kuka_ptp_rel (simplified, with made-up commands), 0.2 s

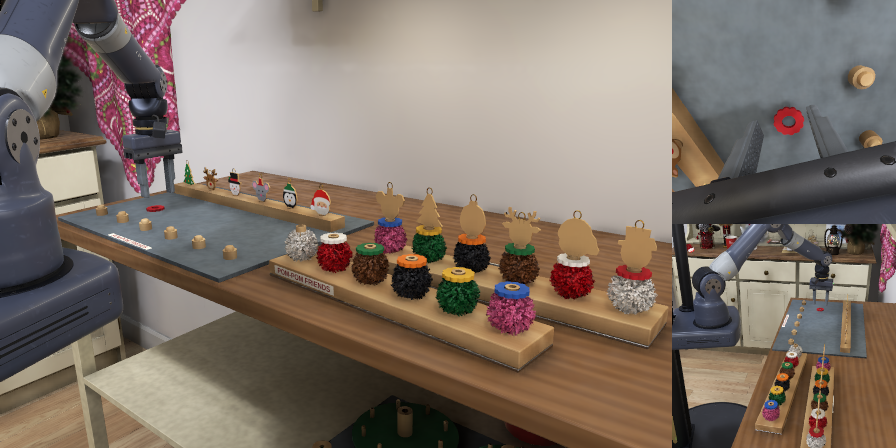R joints -22 56 64 0 59 -48, 577 213 57, -1 0 -100, -94 33 1, 49. Torso joints 518. Base. Camera -386 -686 348, 86 42 -29, 43 -90 -3

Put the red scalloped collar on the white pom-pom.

PTP_REL {A1 -0.91, A2 1.74, A3 -2.58, A4 0.00, A5 0.83, A6 0.92}
